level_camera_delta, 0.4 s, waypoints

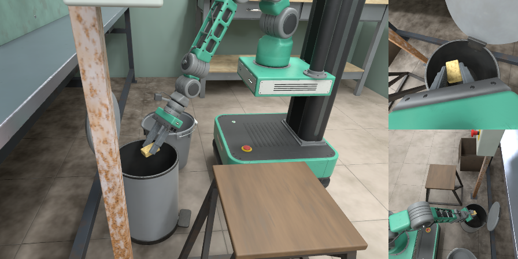R -145 557 826, -51 76 -40, -62 1 79, 36. Camera 945, 2 50 87, 100 -3 0

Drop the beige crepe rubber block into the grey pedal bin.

R494541504501507500464
